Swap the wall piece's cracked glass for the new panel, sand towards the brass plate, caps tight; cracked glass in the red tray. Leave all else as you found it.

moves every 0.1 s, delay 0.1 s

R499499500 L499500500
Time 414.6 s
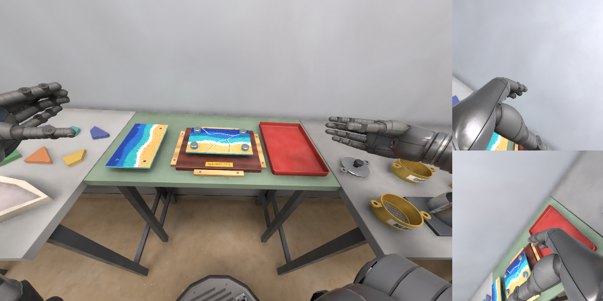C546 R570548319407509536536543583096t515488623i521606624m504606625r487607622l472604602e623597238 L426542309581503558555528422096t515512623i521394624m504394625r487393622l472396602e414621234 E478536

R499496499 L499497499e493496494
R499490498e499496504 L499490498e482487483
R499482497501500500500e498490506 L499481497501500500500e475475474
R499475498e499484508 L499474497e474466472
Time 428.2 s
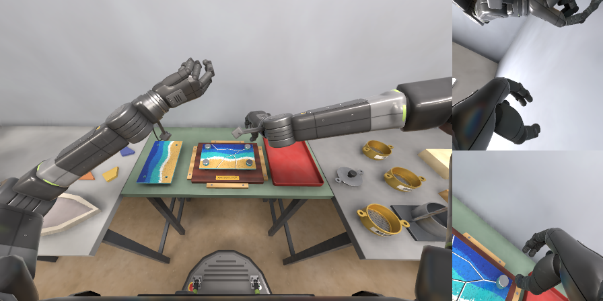C549 R524599358495594534487466593042t515518625i524575626m506575625r490540566l479539560e598529295 L480543357516477596404518521042t515482625i524425626m506425625r490460566l479461560e385582279 E500546

L505555495449501483500e494485500
L504553490452499485500e495487500
L502550486454497487500e495488500
L500546483457496489500e496489500
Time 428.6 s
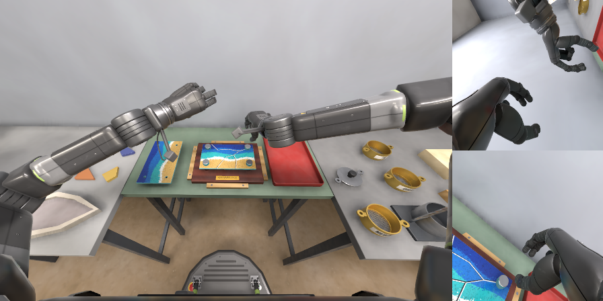C549 R524599358495594534487465593042t515518625i524575626m506575625r490540566l479539560e598529295 L482568356521540589412548499042t515482625i524425626m506425625r490460566l479461560e383577279 E500546

L499541480461495491500e497489500
L499536479465494492500e497490500
L499531478468494494500e497491500
L498526479472494495500e499493500
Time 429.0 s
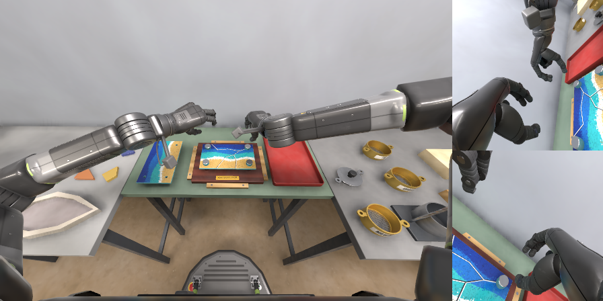C549 R524599358495594534487466593042t515518625i524575626m506575625r490540566l479539560e598529294 L482587348525578558421550466042t515482625i524425626m506425625r490460566l479461560e381573279 E500546

L498520482477495497500e498494499
L498516484481495498500e499495500
L498512487485496498500e499496500
L499508491490497499500
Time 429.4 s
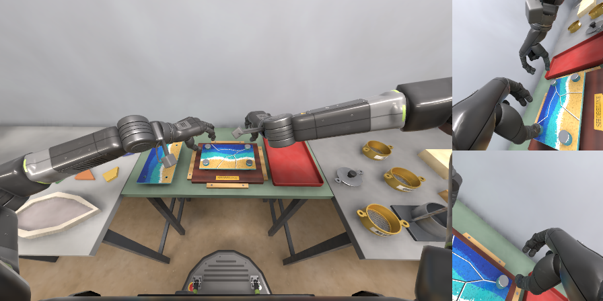C549 R524599358495594534487465593042t515518625i524575626m506575625r490540566l479539560e598529295 L481597340526592531427539445042t515482625i524425626m506425625r490460566l479461560e380571279 E500546

L500503495495499499500
L501500497498500500500
hold
L500499499
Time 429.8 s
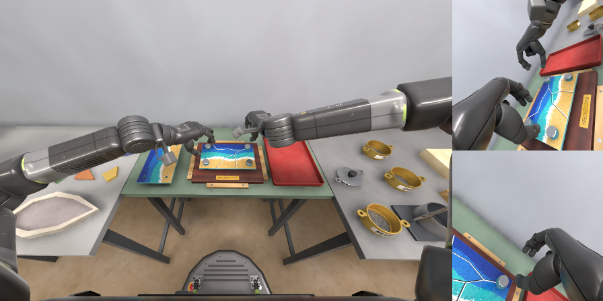C550 R524599358495594534487466593042t515518625i524575626m506575625r490540566l479539560e598529294 L481599337526594522428535439042t515482625i524425626m506425625r490460566l479461560e380570278 E500546

hold
hold
R502500499498505501500e499504502 L500503499500508503500
L500507500499519507500
R501500499 L501507501499519506500
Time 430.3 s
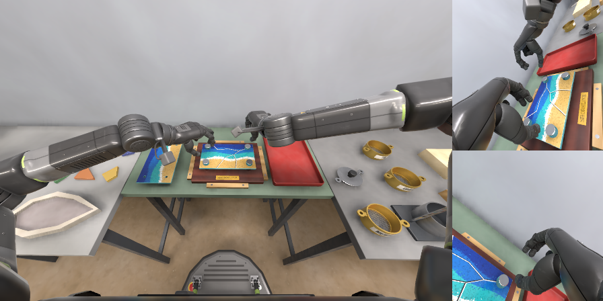C549 R524599358496594533491467594042t515518625i524575626m506575625r490540566l479539560e598529295 L481600337525595520424532444042t515482625i524425626m506425625r490460566l479461560e380569279 E500546

R501500499500501500500 L501502500499511503500
L501500499
hold
L500499499501500500500
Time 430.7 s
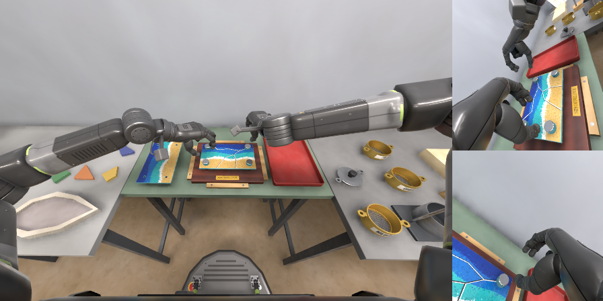C550 R524599357496594533492467594042t515518625i524575626m506575625r490540566l479539560e598530295 L481601337523596515415528455042t515482625i524425626m506425625r490460566l479461560e381567281 E500546

L500499499
hold
hold
R500500499 L501500499
R501500499 L501501499
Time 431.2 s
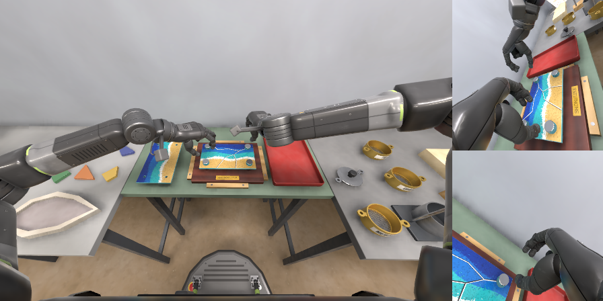C550 R524599357496594533492467594042t515518625i524575626m506575625r490540566l479539560e598530295 L481601337523596516415528455042t515482625i524425626m506425625r490460566l479461560e381567281 E500546

R501500499
hold
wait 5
R500500499 L500500499
R501501499 L500501499
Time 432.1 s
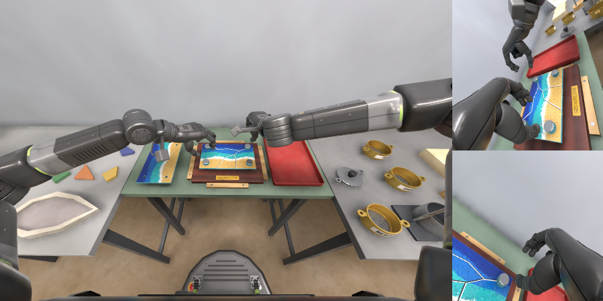C550 R524600357496594533492467594042t515518625i524575626m506575625r490540566l479539560e598530295 L481602337523596516415528455042t515482625i524425626m506425625r490460566l479461560e382567281 E500546

hold
hold
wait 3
L500500499
L501501499
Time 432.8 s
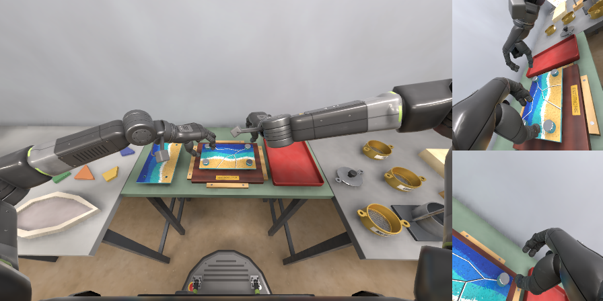C550 R525600357496594533492467594042t515518625i524575626m506575625r490540566l479539560e598531295 L481603337523596516415528455042t515482625i524425626m506425625r490460566l479461560e381568281 E500546

hold
hold
L500499499
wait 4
R503498499
R509496500500500499500
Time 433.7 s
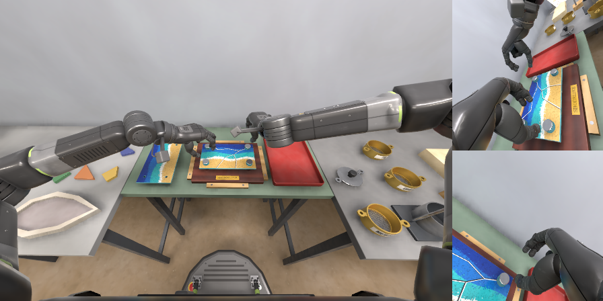C550 R525600357496594533492467594042t515518625i524575626m506575625r490540566l479539560e598531295 L481603337523596516415528455042t515482625i524425626m506425625r490460566l479461560e381568281 E500546

R519493501501500498500
R529490501502501498500e518490484
R538487501502502498500
R546485499502502497500
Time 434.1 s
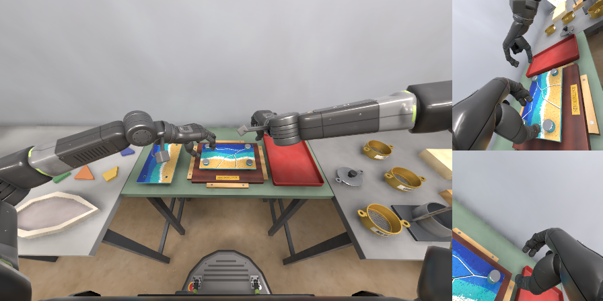C550 R531598358498594534492466594042t515518625i524575626m506575625r490540566l479539560e602529292 L481603337523596516415528455042t515482625i524425626m506425625r490460566l479461560e382568280 E500546

R552483497502502497500
R556482493502502497500e536496460
R556483489502502498500e536497455
R555485484502501500500e536503450
